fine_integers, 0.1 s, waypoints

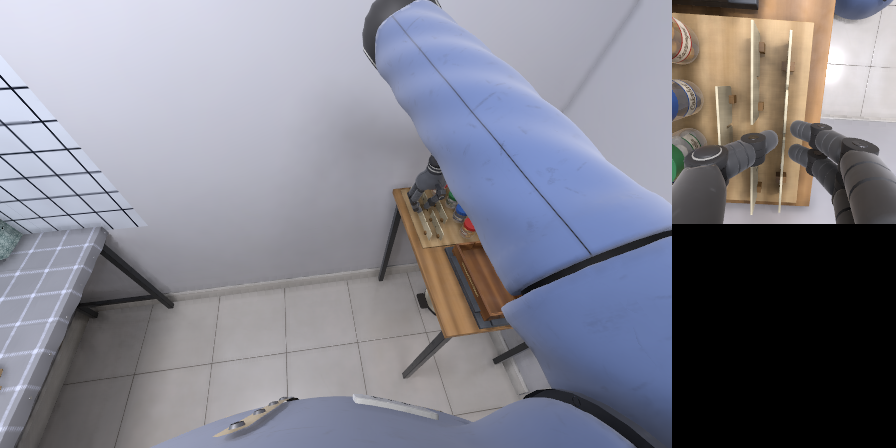R 844 -350 71, 0 0 -100, -11 99 0, 12, tips 0 -19 176, 15 16 178, -15 16 178. Base. Camera 134 -5 879, 61 -1 -79, -2 -100 0
84434,-34972,7148,1752,-31345,-21,1247,0,-1857,17625,1517,1640,17787,-1517,1640,17787,0,0,0

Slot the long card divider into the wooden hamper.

84540,-34898,5102,1513,-31355,4,1302,0,-1905,17628,1517,1644,17779,-1517,1644,17779,8,71,1
